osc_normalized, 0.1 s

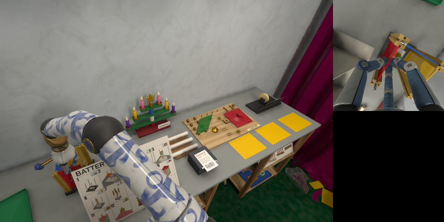R 572 329 174, -1 13 -99, 100 -3 -1, 1, tips 0 -10 146, 6 4 146, -6 4 146. Base. Camera 16 113 858, 68 -34 -65, -45 -89 0

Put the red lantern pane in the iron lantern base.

[0.000, 0.000, 0.000, 0.000, 0.000, 0.000, 0.97, 0.000, 0.000, 0.000, 0.001, 0.007, 0.001, -0.002, 0.007, 0.001, 0.000, 0.000, 0.000]
